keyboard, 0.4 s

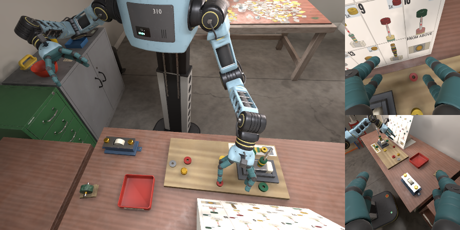R -415 391 568, 67 55 -50, -66 12 -74, 112, tips 19 -66 131, 19 66 131, -19 66 131, -19 -66 131. L 183 640 227, -20 82 -53, -93 1 36, 78, tips 19 47 131, 19 -47 131, -19 -47 131, -19 47 131. Base. Camera 775, -4 76 64, 100 6 0

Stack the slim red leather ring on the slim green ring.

L> a19 f45 w11
